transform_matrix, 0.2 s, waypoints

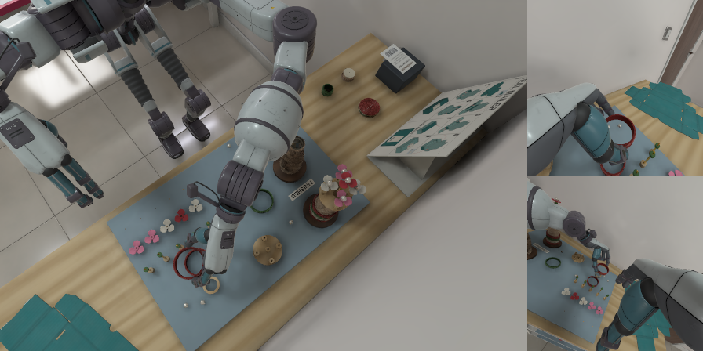R 600 -356 355, 0 0 -100, 100 0 0, 119, tips 21 -14 152, 30 130 154, 6 130 155. L 871 -287 168, -24 -57 -79, -92 39 0, 48, tips 21 -11 154, 21 -105 155, 9 -56 79. Base. Camera 1005 -210 949, -25 24 -94, 62 79 4
right matrix: -0.003 1.000 0.001 0.600 1.000 0.003 -0.004 -0.356 -0.004 0.001 -1.000 0.355; gripper: 0.119; thumb: 0.021 -0.014 0.152; index: 0.030 0.130 0.154; middle: 0.006 0.130 0.155
left matrix: -0.308 -0.920 -0.241 0.871 -0.725 0.391 -0.566 -0.287 0.616 0.001 -0.788 0.168; gripper: 0.048; thumb: 0.021 -0.011 0.154; index: 0.021 -0.105 0.155; middle: 0.009 -0.056 0.079
base: 0.000 0.000 0.000

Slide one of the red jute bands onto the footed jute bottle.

right matrix: -0.003 1.000 0.001 0.600 1.000 0.003 -0.006 -0.356 -0.006 0.001 -1.000 0.355
left matrix: -0.243 -0.951 -0.191 0.865 -0.750 0.309 -0.585 -0.235 0.616 0.001 -0.788 0.195; gripper: 0.033; thumb: 0.021 -0.020 0.153; index: 0.022 -0.096 0.155
